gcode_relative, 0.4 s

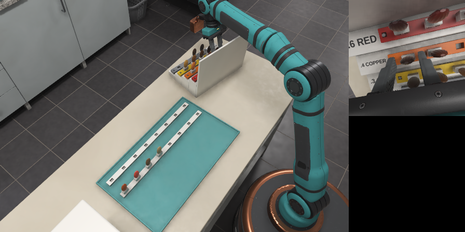R 787 -155 134, -34 2 -94, 6 100 0, 38. Base. Camera 150 753 1096, 42 -41 -81, -70 -72 0

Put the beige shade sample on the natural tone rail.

G91 G1 X-6.2 Y52.5 Z53.7
